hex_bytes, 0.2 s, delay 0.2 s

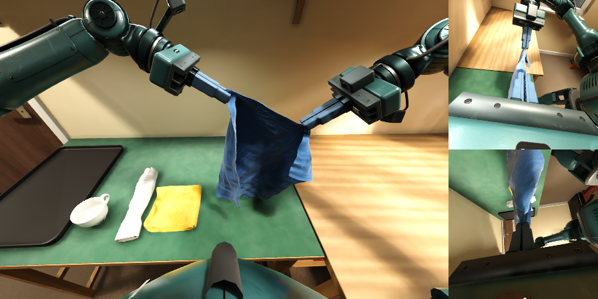R 178 165 285, -77 64 -1, 7 7 -100, 2. L -1 113 303, 87 49 -9, -11 1 -99, 2. Base. Head 0 40. Camera 1310, 0 64 77, 100 0 0

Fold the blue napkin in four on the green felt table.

84280487B801774831FA98607F68217F672A804FFC800800800800800
